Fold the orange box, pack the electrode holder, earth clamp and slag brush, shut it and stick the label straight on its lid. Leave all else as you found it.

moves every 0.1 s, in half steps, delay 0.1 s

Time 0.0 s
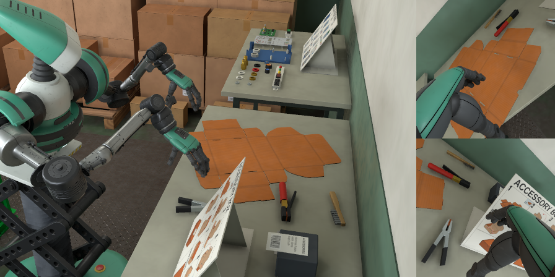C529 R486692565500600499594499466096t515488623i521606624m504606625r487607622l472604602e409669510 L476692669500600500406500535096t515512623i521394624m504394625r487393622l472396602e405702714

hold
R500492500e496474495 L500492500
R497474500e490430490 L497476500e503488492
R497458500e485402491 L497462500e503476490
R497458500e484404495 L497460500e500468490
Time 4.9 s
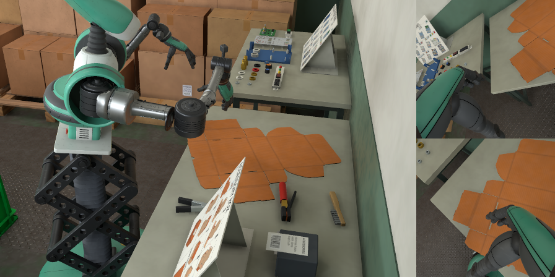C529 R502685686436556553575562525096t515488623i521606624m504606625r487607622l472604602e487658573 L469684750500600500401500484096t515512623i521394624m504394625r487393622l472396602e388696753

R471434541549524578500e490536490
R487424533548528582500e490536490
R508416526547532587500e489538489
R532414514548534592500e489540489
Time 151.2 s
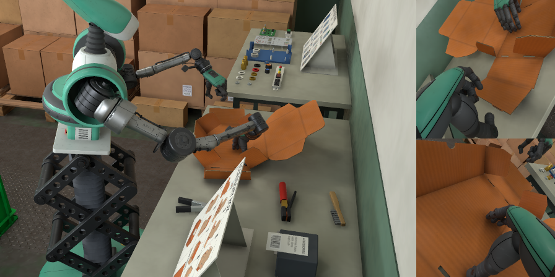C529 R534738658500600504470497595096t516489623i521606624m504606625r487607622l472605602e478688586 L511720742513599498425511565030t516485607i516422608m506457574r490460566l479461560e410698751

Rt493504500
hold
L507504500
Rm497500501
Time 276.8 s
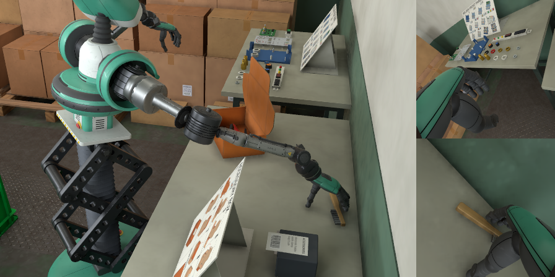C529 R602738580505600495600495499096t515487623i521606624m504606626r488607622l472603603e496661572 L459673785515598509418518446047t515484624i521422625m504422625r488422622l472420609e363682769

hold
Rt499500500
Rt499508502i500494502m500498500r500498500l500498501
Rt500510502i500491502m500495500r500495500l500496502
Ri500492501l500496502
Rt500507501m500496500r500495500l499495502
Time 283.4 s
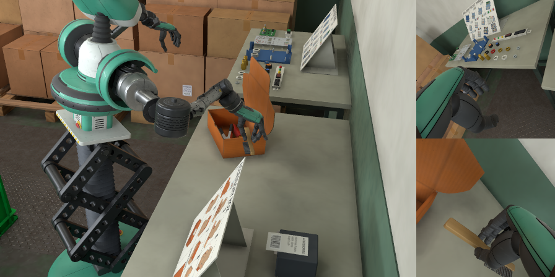C529 R538701635508600496599492513012t516525624i521552626m504552625r488551621l472589609e482646555 L458673785515598509418518446047t515484624i521422625m504422625r488422622l472420609e363682769

R476504633499492502500
R481504632500494500500r501500500
R481504632500494500500
R481506632500492500500
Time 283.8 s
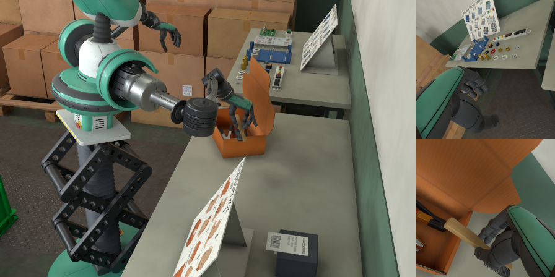C529 R533702661508600496598493517012t515525624i521552626m505553625r488550620l472589609e500655576 L459673785515598509418518446047t515484624i521422625m504422625r488422622l472420609e363682769

R481506632500492500500e550526619
R481506632501494498500m500492496r499500500e540518622
R482504628501494498500e527514619
R487504586
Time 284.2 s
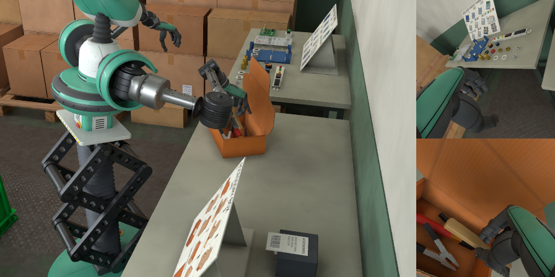C529 R529703688508600496597493522012t515525624i521552626m505553625r488550620l473589609e509660602 L459673785515598509418518446047t515484624i521422625m504422625r488422622l472420609e363682769

R495500536
hold
hold
hold
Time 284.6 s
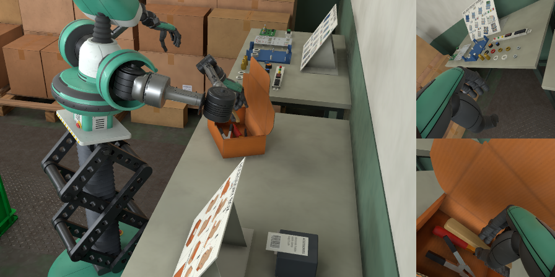C529 R527703695508600497597493523012t515525624i521552626m504553625r488550620l472589609e509660606 L459673785515598509418518446047t515484624i521422625m504422625r488422622l472420609e363682769

hold
R508546506
R514588505
R512604504
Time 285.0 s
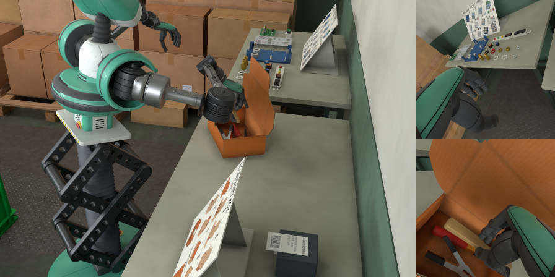C529 R528709695508600497597493523012t515525624i521552626m504553625r488550620l472589609e509664606 L458673785515598509418518446047t515484624i521422625m504422625r488422622l472420609e363682769

R508590503e493528500
R502578501r500501501
R499566502
R499540502
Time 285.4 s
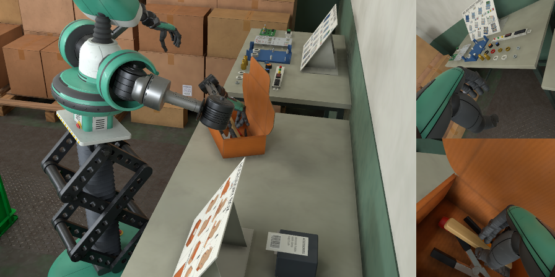C529 R530727696508600497597493523012t515525624i521552626m504553626r488550621l472589609e507670607 L459673785515598509418518446047t515484624i521422625m504422625r488422622l472420609e363682769

Rt503531489r500498499
hold
hold
hold
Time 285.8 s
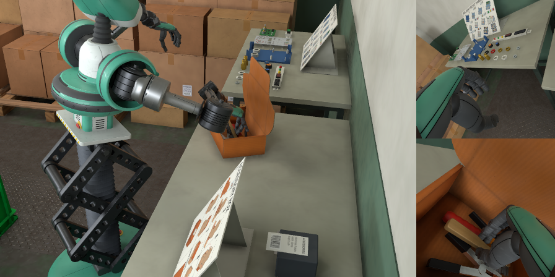C529 R530730696508600497597493523012t514526624i521552626m504553626r488551621l472589609e507670607 L459673785515598509418518446047t515484624i521422625m504422625r488422622l472420609e363682769

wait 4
R502502501
R502506501
R500512503
R499514502
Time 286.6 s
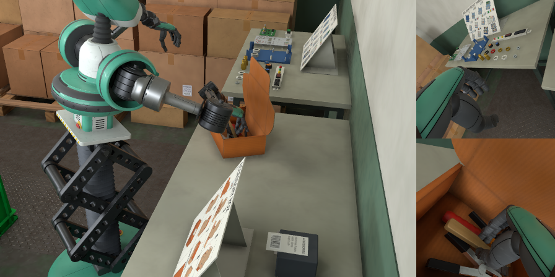C529 R530731695508600497597493523012t514526624i521552626m504553626r488551621l472589609e507671607 L459673785515598509418518446047t515484624i521422625m504422625r488422622l472420609e363682769

R499514502
R500500503t505531489
hold
hold
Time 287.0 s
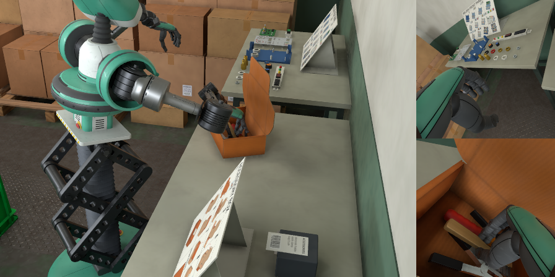C529 R529732695508600497597493523012t515526624i521552626m504553626r488551620l472589609e506671607 L459673785515598509418518446047t515484624i521422625m504422625r488422622l472420609e363682769

hold
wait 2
Rt503528491i499481491m500492496
R503502502t501513497i499491497m500496498r500499500
R503500502t500499500i501500500m500501500r500501500l500501500
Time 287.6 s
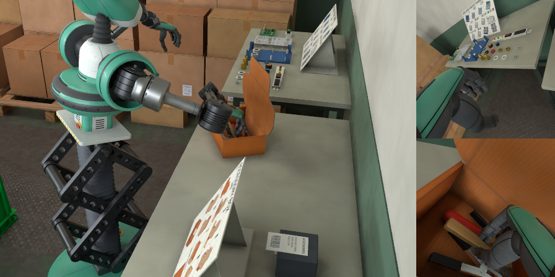C529 R530732695508600497597493523012t515525624i520553626m504553626r488550620l472589609e506671607 L459673785515598509418518446047t515484624i521422625m504422625r488422622l472420609e363682769

R503500502t500499500i501501500
R504500505t500499500i500502500m500502500r500503500l500502499
R504498505t500499500i500502500m500502500r500503500l500503499
R502480504t500497500i500505500m500504500r500505500
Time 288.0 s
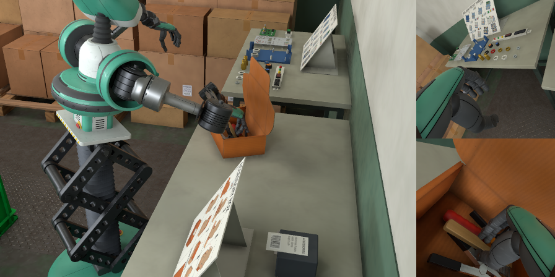C529 R530732696508600497597493523017t514523624i520554626m504555626r488552620l472589609e506671607 L459673785515598509418518446047t515484624i521422625m504422625r488422622l472420609e363682769

R502458501
R500430500t501500500i500506500m500505500r500506501l501501500
R496408499t501504500i500507500m500506500r500506501l501499500
R489392489500496500500t500506500i500505499r500506501l501498501e510454477
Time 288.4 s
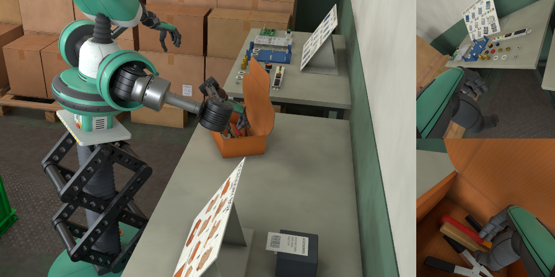C529 R530721695508600497597493523024t515521624i521560626m504560626r488557621l472592608e508667606 L459673785515598509418518446047t515484624i521422625m504422625r488422622l472420609e363682769

R478396473500492500500t500507500r500505501l501497501e506452459
R460424441499484502500t500506500l500497501e494462422
R440458411500476503500m500500499l500499500e475470388
R431478393502472504500l500498500
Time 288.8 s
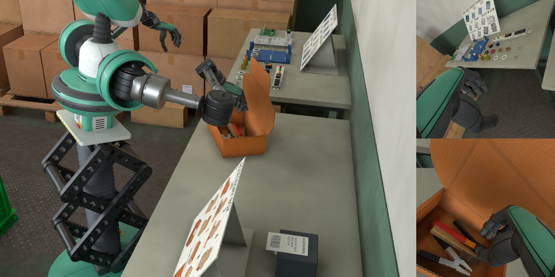C529 R524703687509600498595492531020t515529624i521563625m504564626r488563622l472588609e507659591 L459673785515598509418518446047t515484624i521422625m504422625r488422622l472420609e363682769

R437484391502470504500t500501500l500496500
R478490405501464506500l500497500
R529492424502458507500l500495500
R582494462502460507500l500495500
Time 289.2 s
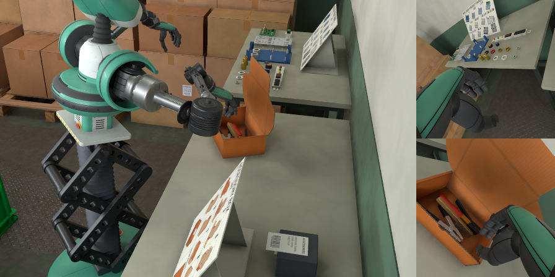C529 R515699666507600501585493552019t515530624i521564625m504564625r488563622l472585609e492651564 L458673785515598509418518446047t515484624i521422625m504422625r488422622l472420609e363682769

R609498496502470504500l500494500
R583502511502482501500l500495500
R535502510502494501500l500495500
R505500504l500495500
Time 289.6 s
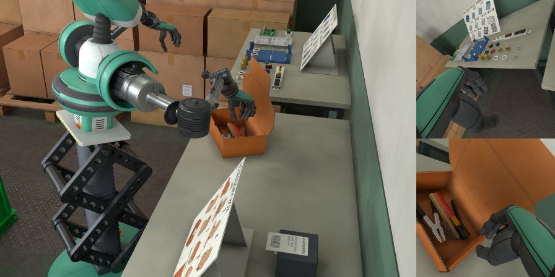C529 R532699663504600504574495567019t515530624i521564625m504564625r488563622l472578609e491650563 L459673785515598509418518446047t515484624i521422625m504422625r488422622l472420609e364682769

Rl500495500
Rl500495500 B500500499
Rl500496500 B500501490
Rl500496500 B501504475
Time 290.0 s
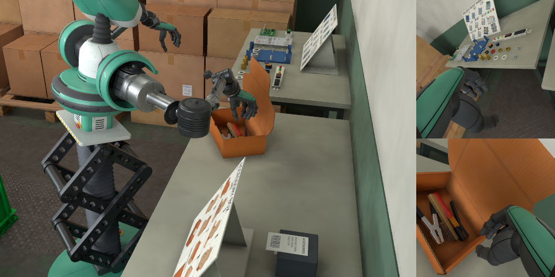C529 R532698663504600504574494567019t515530624i521564625m504564625r488563622l472572609e490650562 L459673785515598509418518446047t515484624i521422625m504422625r488422622l472420609e364682769

Rl500496500 B502507457
Rl500496500 B502510443
B502511434
B502511432
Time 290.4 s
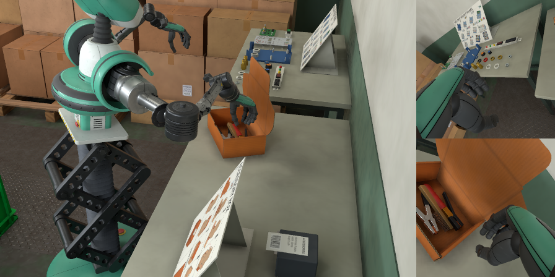C529 R531699648504600503582494556018t515530624i521564625m504564625r488563622l472567609e474650553 L474673779516598507411518457047t515484624i521422625m504422625r488422622l472420609e381682777

B502509437
B502508448
B501506463
B501503481
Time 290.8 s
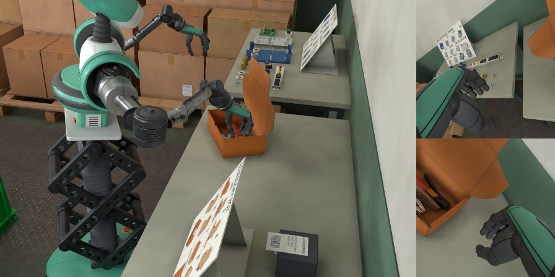C529 R527699630505600503591494542018t515530624i521564625m504564625r488563622l472566609e456650546 L493673768517598504406518473047t515484624i521422625m504422625r488422622l472420609e399682782

hold
hold
hold
hold
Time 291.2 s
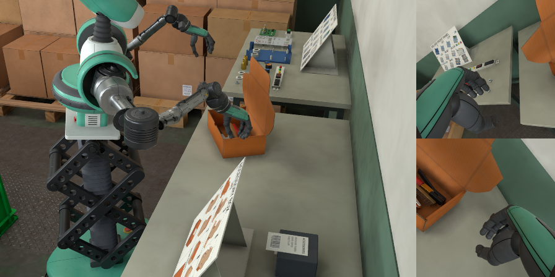C529 R526699628505600503592494540018t515530624i521564625m504564625r488563622l472566609e455650546 L495673767517598504405518474047t515484624i521422625m504422625r488422622l472420609e400682782

hold
R508468539499504502500t500501500i500499500m500499500l501499500 L529544485500502487500t500498500i500501500m500501500r500502500l500501500
R514434574499506502500t500503499m499500500 L558586467500504474500t500492500i500507500m500507500r500507500l500507500
R517416596499506502500t500508498i500497499m500499500 L573610458502506468500t500487500i500511500m500512500r500512500l500512500
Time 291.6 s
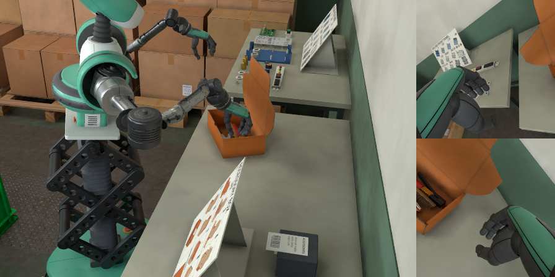C529 R527692635505600502592495538017t515531624i521563625m504563625r488563622l473566609e462651550 L501681763526597504407526476043t515482624i521424625m504424625r488424622l472422609e398688778

R517416596499508502500t500502499i501500500m500501500 L575610459501504466500t500488500i500512500m500512500r500512500l500512500
R516416593499508502500t500505499i500498500m500499500 L573610455501504466500t500497499i500501500m500501500r500505500l500505500
R515416592499508502500t500496501i500501501e577474587 L567602456502506468500t501485496i500508498m500504499r500505500l500504500
R515416592498508503500m500499500 L544566473501504478500t500497500i500504500m500503500
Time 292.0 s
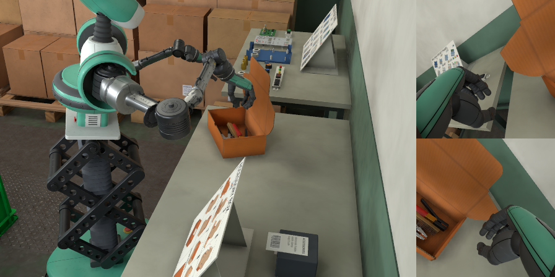C529 R530675653503600502594497533012t515535623i521562625m504563625r488563622l473565609e480649566 L516702754547588503414546479023t515471624i521433625m504432625r488434622l472432609e395701766

R516416593499508502500 L517530491t501490498i500507499m500505499
R516418593499508502500 Lt499506502i500498501m500501500r500501500
R515418592499508502500 Lt500499500i500501500m500501500
R519422590499508502500 L502502501t501488496i500506498m500504499
